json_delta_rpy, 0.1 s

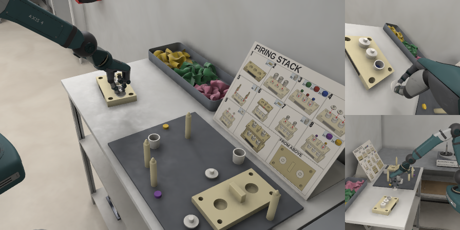R 536 -71 91, 0 -1 -100, 99 -17 0, 2, tips 15 34 124, 16 56 126, 7 44 64. Base. Camera -92 -845 688, 62 52 -59, 65 -76 0

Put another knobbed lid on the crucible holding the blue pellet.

{"arm": {"position": {"x": 12.6, "y": 18.3, "z": 1.0}, "rotation": {"roll": 0.0, "pitch": 0.0, "yaw": 2.2}, "grip": 0.00}}
